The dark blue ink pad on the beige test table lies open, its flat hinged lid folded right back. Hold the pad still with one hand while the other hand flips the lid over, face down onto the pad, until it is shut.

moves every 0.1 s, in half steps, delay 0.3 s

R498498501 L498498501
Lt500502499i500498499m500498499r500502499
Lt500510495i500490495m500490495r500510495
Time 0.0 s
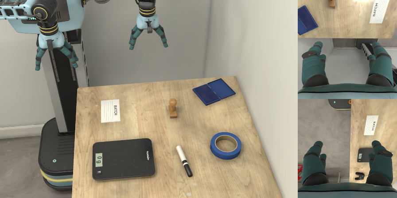C543 R413721529500600500599500511112t519434631i519566631m481566631r481434631e340677548 L493732573500600500401500489112t519566631i519434631m481434631r481566631e496668649

R497500503 Lt500520489i500480489m500480489r500520489
Lt500524484i500476484m500476484r500524484
Lt500518487i500480486m500480486r500520486
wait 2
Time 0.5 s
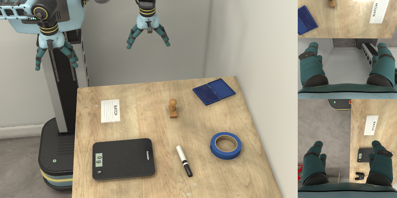C543 R413721529500600500599500511112t519434631i519566631m481566631r481434631e340677548 L493732573500600500401500489112t519581624i519421625m481421625r481579625e496668649

Lt500501499
Lt500499501i500501501m500501501r500499501
L508502502500492500500t500487509i500514509m500514509r500486509
L525504498500480500500t500487508
L551510494500464500500
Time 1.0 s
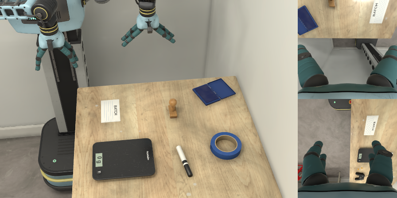C543 R413721529500600500599500511112t519434631i519566631m481566631r481434631e340677548 L493732573500600500401500489112t519594613i519405613m481405613r481595613e496668649

L572516492500448500500t500491505i500510505m500510505r500490505
L589524490500434498500t500489507i500510506m500510506r500490506
L604532488499424498500t500490507i500506504m500506504r500494504
L611540485499416498500t500495503i500504503m500504503r500496503
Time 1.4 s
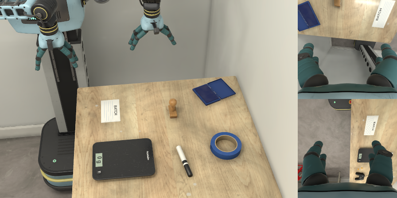C543 R413721529500600500599500511112t519434631i519566631m481566631r481434631e340677548 L498734572499600500403499476112t519581621i519419622m481419622r481581622e497667648

L615546486499412498500t500498502i500504503m500504503r500496503
L613554486500412498500t500497501i500503501m500503501r500497501
L609562487501412496500t500491504i500512505m500512505r500488505
L602572487501412496500t500499500i500502501m500502501r500498501
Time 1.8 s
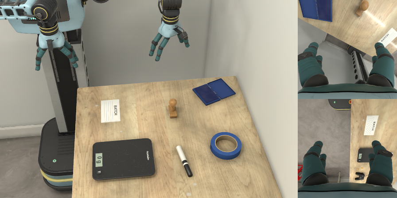C543 R413721529500600500599500511112t519434631i519566631m481566631r481434631e340677548 L514738570499600500419499441112t519571628i519426626m481426626r481574626e499668643

L596580489499412496500t500503499
L587588489499412496500
L579596489499412496500t500502499
L566600492499414498500
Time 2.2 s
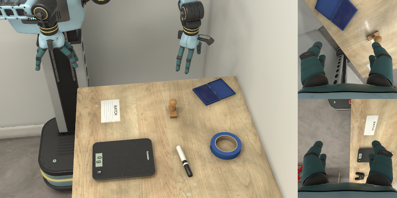C543 R413721529500600500599500511112t519434631i519566631m481566631r481434631e340677548 L535750566499600501465500406112t519567630i519433630m481433630r481567630e504673635

L555598495499420498500
L540588498499432498500
L527574499499444496500e512572485
L515550500499462496500
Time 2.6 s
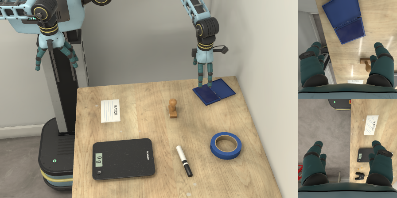C543 R413721529500600500599500511112t519434631i519566631m481566631r481434631e340677548 L548767564499600500515501401112t519570629i519431629m481431629r481569629e510684627

L506526501499478498500
hold
L497500503
hold
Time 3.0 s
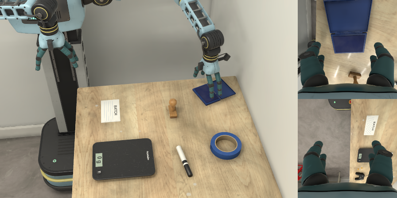C543 R414721529500600500599500511112t519434631i519566631m481566631r481434631e340677548 L553778564499600500542501409112t519570629i519431629m481430629r481570629e512696623

hold
L502514500
L508530500500498498500
L512548503500496498500
L507556504
